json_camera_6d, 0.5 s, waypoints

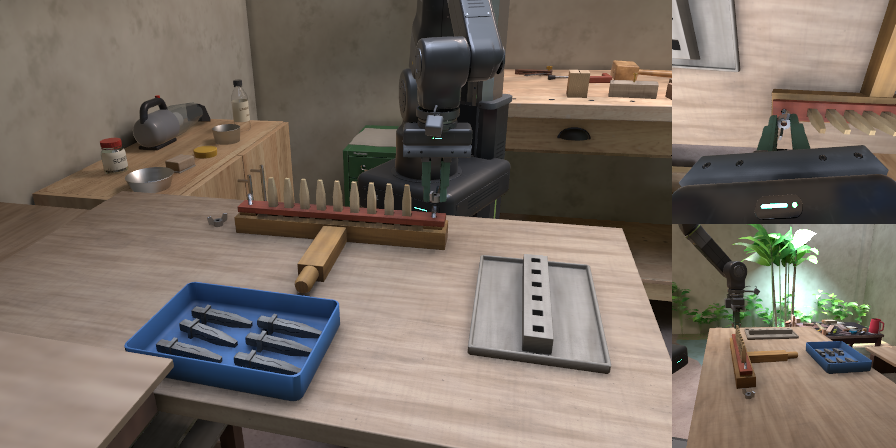R 172 -53 1000, 4 91 41, -99 -2 14, 17. Base. Camera 469, -4 -91 -41
{"arm": {"position": [0.172, -0.053, 1.000], "rotation": [-0.133, 0.415, -0.900, -0.990, -0.020, 0.137], "gripper": 0.017}, "base": [0.000, 0.000, 0.000]}

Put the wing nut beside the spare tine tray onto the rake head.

{"arm": {"position": [0.172, -0.047, 1.003], "rotation": [-0.130, 0.416, -0.900, -0.991, -0.020, 0.134], "gripper": 0.000}, "base": [0.000, 0.000, 0.000]}
